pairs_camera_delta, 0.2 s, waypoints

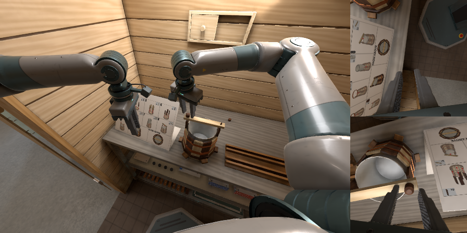R 67 -18 581, 16 56 81, -76 -46 47, 42. L -167 53 494, 0 71 70, -5 70 -71, 26. Base. Camera 1508, 0 -71 -71

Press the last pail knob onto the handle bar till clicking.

R: position x=+6 y=-14 z=-10 rotation rx=+0.0 ry=+0.1 rz=-0.1 | L: position x=+0 y=+0 z=+0 | base forward=+0 left=+0 turn_left=+0.0
